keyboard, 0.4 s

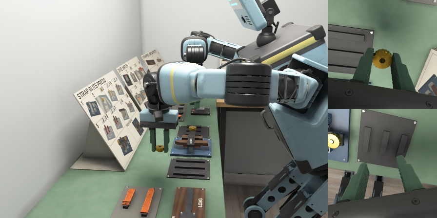R 122 369 1255, 0 100 0, -29 0 96, 46. L -20 403 890, 0 100 0, -97 0 23, 29. Base. Camera 500, -1 30 96, 100 2 0

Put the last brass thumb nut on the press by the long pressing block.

R> d1 r1 w3 L> d57 r1 w65 e3 x28
